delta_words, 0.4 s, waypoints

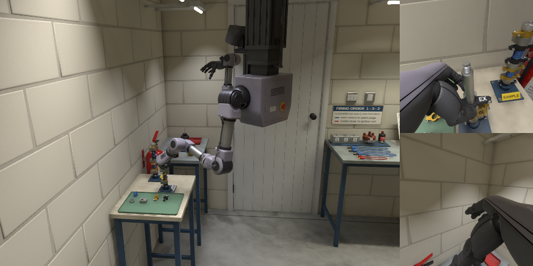R 39 222 2193, -67 74 0, -42 -38 82, 96, tips 15 -12 123, 26 105 124, 5 106 125, -16 106 122, -40 102 103. L -240 749 1812, 4 89 46, 99 -9 8, 13, tips 15 -27 124, 22 -64 126, 5 -45 63, -12 -43 56, -28 -40 51. Base. Camera 912, -1 28 96, 100 2 0

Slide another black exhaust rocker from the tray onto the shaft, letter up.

R right 0 L down 1 near 1 open 9t501507500i501491500m500501503r500501503l500501502 B500500500
